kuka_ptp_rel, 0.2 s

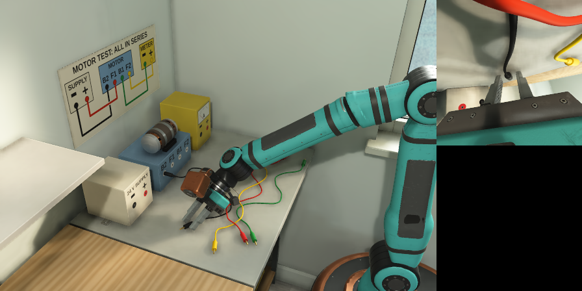R joints -6 -1 126 71 40 -102, 669 202 16, 43 66 -62, -84 55 0, 30. Camera 270 1042 854, 29 -80 -52, -94 -34 0

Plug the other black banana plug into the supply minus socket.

PTP_REL {A1 -0.01, A2 0.04, A3 0.04, A4 0.06, A5 0.00, A6 -0.06}
GRIP(0.7)
